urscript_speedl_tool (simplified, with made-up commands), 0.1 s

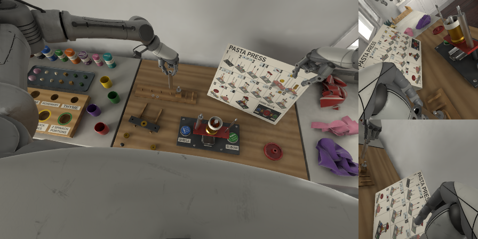R 435 429 352, 0 100 1, -45 -1 89, 14, tips 15 30 134, 17 72 136, 7 47 80, -11 44 72. L -47 575 505, 0 100 0, -99 0 15, 5, tips 16 -36 134, 17 -66 135, 7 -47 72, -11 -44 63. Base. Head 9 66. Camera 1584, 0 91 41, 100 0 0

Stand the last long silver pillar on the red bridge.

right: speedl(in_tool([0.000, 0.000, 0.000, 0.00, 0.00, 0.00]), a=5)
right: rq_move(221)
right: set_thumb([0.000, 0.000, 0.000])
right: set_index([0.000, 0.000, 0.000])
right: set_middle([0.000, 0.000, 0.000])
right: set_ring([0.000, 0.000, 0.000])
left: speedl(in_tool([0.132, -0.125, -0.127, 0.00, 0.00, 0.00]), a=5)
left: rq_move(255)
left: set_thumb([0.005, -0.031, -0.015])
left: set_index([0.003, 0.026, -0.016])
left: set_middle([0.000, 0.000, -0.009])
left: set_ring([0.000, 0.000, 0.000])
set_base([0.000, 0.000, 0.00])
set_head([0.00, 0.00])
